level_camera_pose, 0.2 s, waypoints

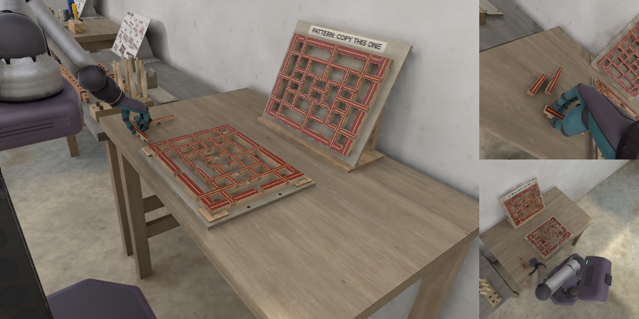R -330 537 1114, 3 100 2, 81 -3 58, 10, tips 15 33 124, 24 58 126, 7 59 125, -10 40 65, -21 39 58. Base. Camera 1377, 1 50 87, 100 -3 0
R418634528503600502581497558010t500500500i500500500m500500500r500500500l500500500 B500500500

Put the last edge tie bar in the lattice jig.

R420625526504600502581496558000t501514496i499493498m499494497r500500496l501500496
